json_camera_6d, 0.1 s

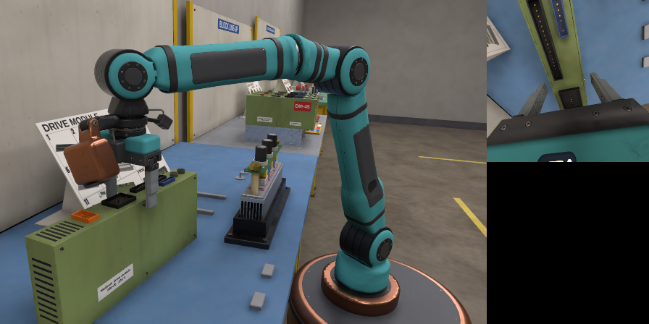R -212 64 671, -4 96 28, 91 15 -38, 84. Camera 433, 4 -96 -28
{"arm": {"position": [-0.212, 0.064, 0.671], "rotation": [0.410, -0.242, 0.880, 0.911, 0.153, -0.382], "gripper": 0.084}}

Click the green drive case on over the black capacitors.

{"arm": {"position": [-0.213, 0.089, 0.678], "rotation": [0.409, -0.241, 0.880, 0.911, 0.154, -0.382], "gripper": 0.084}}
